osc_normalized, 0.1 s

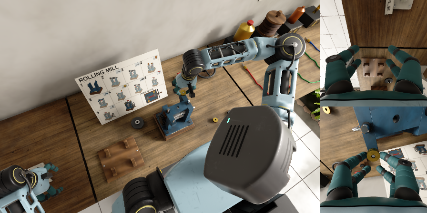R 402 -103 234, 9 -3 -100, 23 97 0, 24, tips 19 -20 132, 19 19 132, -19 14 131, -19 -14 131. L 268 534 200, 0 0 -100, 100 1 0, 61, tips 19 39 131, 19 -39 131, -19 -39 131, -19 39 131. Base. Camera 104 183 915, 35 -21 -91, -44 -90 4

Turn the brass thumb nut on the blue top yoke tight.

[0.005, -0.008, 0.000, -0.004, -0.002, -0.013, 0.90, 0.000, 0.059, -0.039, 0.000, -0.076, -0.071, 0.000, -0.078, -0.072, 0.000, 0.078, -0.072, 0.000, 0.000, 0.000, 0.000, 0.000, 0.000, -0.10, 0.000, 0.000, 0.000, 0.000, 0.000, 0.000, 0.000, 0.000, 0.000, 0.000, 0.000, 0.000, 0.000, 0.000, 0.000]
